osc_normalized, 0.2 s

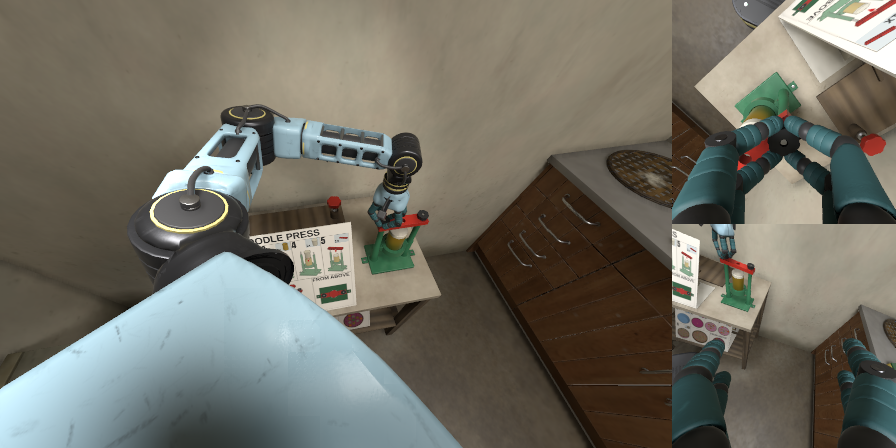R 457 -335 453, 45 68 -58, 89 -33 31, 112, tips 19 -66 131, 19 66 131, -19 66 131, -19 -66 131. L 455 248 247, -1 0 -100, -36 93 0, 0, tips 19 8 129, 19 -9 129, -19 -9 129, -19 8 129. Base. Head 49 54. Camera 102 54 758, 38 44 -81, 75 -66 0

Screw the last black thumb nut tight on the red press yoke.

[0.003, -0.001, -0.001, 0.000, 0.000, 0.000, -1.00, 0.000, 0.000, 0.000, 0.000, 0.000, 0.000, 0.000, 0.000, 0.000, 0.000, 0.000, 0.000, -0.002, 0.001, 0.000, -0.005, -0.005, -0.318, 1.00, 0.002, 0.021, 0.015, 0.000, -0.036, 0.026, 0.000, -0.039, 0.028, 0.000, 0.036, 0.027, 0.000, 0.000, 0.000, 0.000, 0.000]
